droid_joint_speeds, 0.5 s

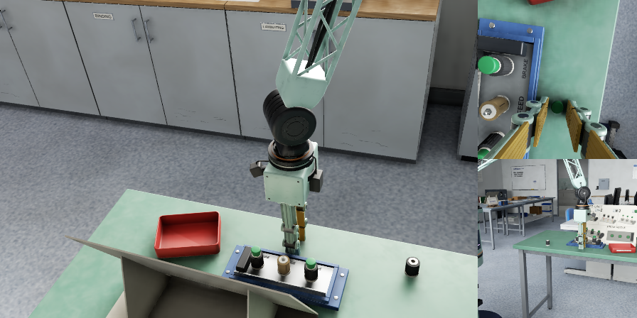R joints -31 55 104 0 21 31, 687 397 27, 0 0 -100, 0 -100 0, 33. Torso joints 224. Camera 435 1161 921, 34 -70 -63, -93 -35 -11

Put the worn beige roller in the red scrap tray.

[-0.05, -0.17, -0.05, 0.00, 0.21, 0.05, 0.77, 0.000]
